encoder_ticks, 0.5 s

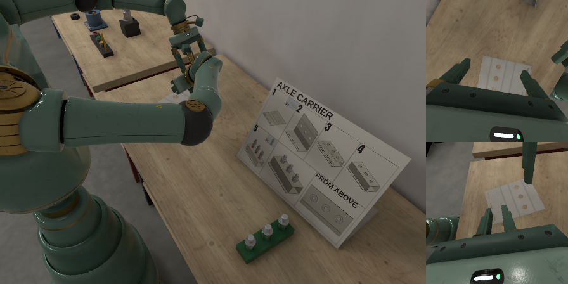R joints 75 23 -87 77 -82 60 -77, 492 34 186, -11 72 -68, 99 16 1, 22. L joints 87 24 -96 54 -88 72 -71, 617 126 187, 10 -44 -89, -96 -27 3, 110. Torso joints 410. Base. Camera 116 -740 785, 39 58 -71, 82 -57 -2
2903,2305,1058,2928,1110,2730,1172,22,3033,2316,954,2667,1044,2868,1244,110,410,0,0,2048

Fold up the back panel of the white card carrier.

2920,2322,1064,2972,1088,2722,1207,22,3058,2346,956,2731,1033,2858,1283,110,362,0,0,2048
